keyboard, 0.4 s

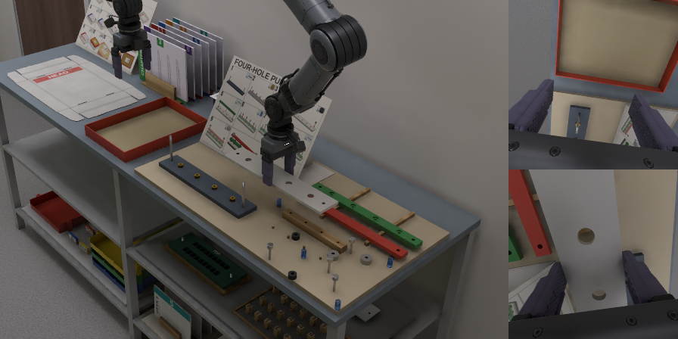R 85 997 1575, 0 100 0, -74 0 -67, 69. L -357 880 1984, 0 100 0, 74 0 67, 94. Base. Camera 1145, 1 53 85, 100 -2 0

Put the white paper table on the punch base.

R> a74 r8 w48 x10
